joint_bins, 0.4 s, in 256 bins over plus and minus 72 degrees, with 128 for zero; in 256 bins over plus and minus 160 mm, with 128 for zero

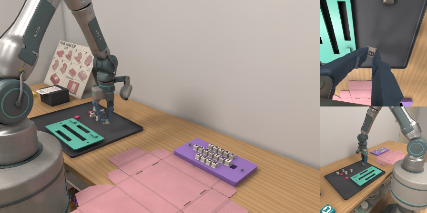R joints -24 31 122 0 27 122, 442 185 831, 0 0 -100, 99 -14 0, 16. Torso joints 145. Base. Camera -66 -869 1371, 55 74 -38, 81 -59 2

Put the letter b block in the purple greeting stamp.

151 125 122 128 138 100 0 128 128 128 128
